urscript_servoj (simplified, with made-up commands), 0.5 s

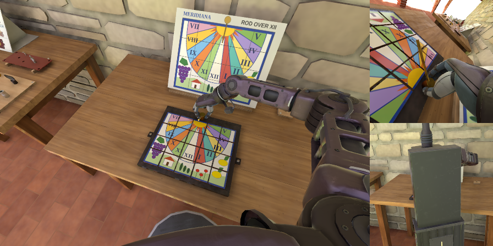R joints 65 49 -86 82 104 -44 -44, 517 -166 875, -5 2 -100, 45 89 0, 18, tips 13 23 104, 20 53 106, 5 54 105, -8 34 53, -18 33 47. Torso joints 722. Base. Camera 121 -16 1431, 55 -11 -83, -19 -98 0
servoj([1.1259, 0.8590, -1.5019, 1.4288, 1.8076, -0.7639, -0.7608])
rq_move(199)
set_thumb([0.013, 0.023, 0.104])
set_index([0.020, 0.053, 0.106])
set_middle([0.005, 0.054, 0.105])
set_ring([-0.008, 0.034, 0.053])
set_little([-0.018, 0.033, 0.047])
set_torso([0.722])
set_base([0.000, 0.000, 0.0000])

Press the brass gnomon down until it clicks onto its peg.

servoj([1.1290, 0.8631, -1.5010, 1.4359, 1.8052, -0.7659, -0.7556])
rq_move(246)
set_thumb([0.013, 0.029, 0.103])
set_index([0.020, 0.049, 0.105])
set_middle([0.005, 0.051, 0.104])
set_ring([-0.008, 0.035, 0.048])
set_little([-0.018, 0.034, 0.043])
set_base([0.000, 0.000, 0.0002])
